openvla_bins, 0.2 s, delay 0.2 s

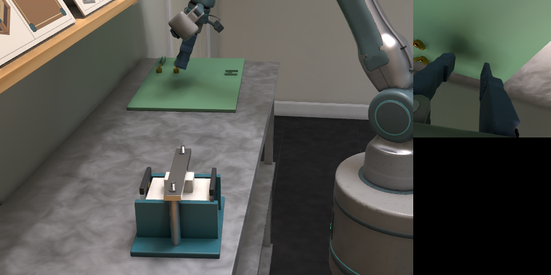R -71 -212 1650, -30 88 37, -3 38 -93, 53. Base. Camera 574, -2 -91 -41

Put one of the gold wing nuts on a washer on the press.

126 118 166 131 131 136 152 128 128 128
